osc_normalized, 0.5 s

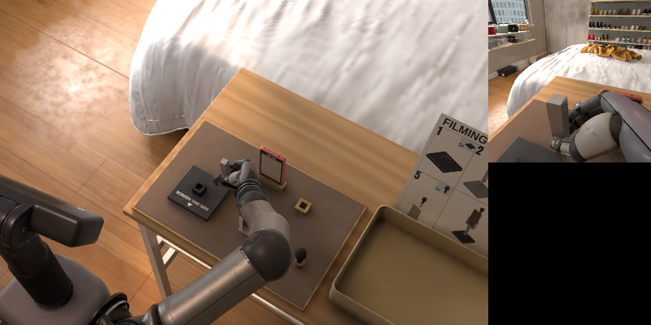R 558 -2 149, -2 73 -68, 100 3 -1, 11, tips 12 24 105, 18 47 105, 3 49 105, -10 42 103. Base. Camera -84 -505 1513, 43 30 -85, 57 -82 0

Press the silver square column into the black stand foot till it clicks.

[-0.160, 0.336, -0.145, -0.012, 0.001, -0.008, 1.00, 0.000, 0.000, 0.000, 0.000, 0.000, 0.000, 0.000, 0.000, 0.000, 0.000, 0.000, 0.000, 0.000, 0.000, 0.000]
